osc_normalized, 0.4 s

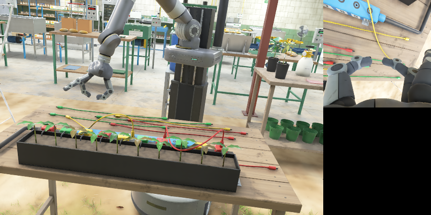R 625 -238 144, 27 -12 -96, 49 -84 24, 25, tips 0 -25 157, 30 124 157, 0 23 160, -30 125 157. Base. Camera 1640 534 572, -87 -36 -34, -41 91 9

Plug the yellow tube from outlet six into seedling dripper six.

[0.027, -0.388, 0.027, -0.117, 0.225, 0.378, 0.67, 0.000, 0.000, 0.000, 0.000, 0.000, 0.000, 0.000, 0.000, 0.000, 0.000, 0.000, 0.000, 0.000, 0.000, 0.000]
